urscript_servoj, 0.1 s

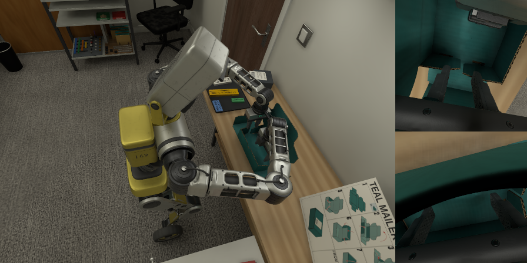R joints 87 24 -93 87 87 -85 64, 480 -76 45, 2 1 -100, -1 -100 -1, 90. L joints 94 21 -97 85 93 -84 -26, 482 59 72, 3 0 -100, -100 1 -3, 35. Torso joints 366. Base. Camera -23 -491 919, 21 55 -81, 96 -27 7
servoj([1.5226, 0.4145, -1.6260, 1.5136, 1.5170, -1.4803, 1.1136]) # right
rq_move(46) # right
servoj([1.6367, 0.3624, -1.6976, 1.4867, 1.6210, -1.4591, -0.4581]) # left
rq_move(174) # left
set_torso([0.366])
set_base([0.000, 0.000, 0.0000])

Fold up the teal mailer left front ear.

servoj([1.6211, 0.4800, -1.6021, 1.5838, 1.5628, -1.5222, 1.1149]) # right
rq_move(27) # right
servoj([1.6227, 0.3580, -1.7096, 1.4782, 1.6060, -1.4438, -0.4595]) # left
set_torso([0.362])
set_base([0.000, 0.000, 0.0002])
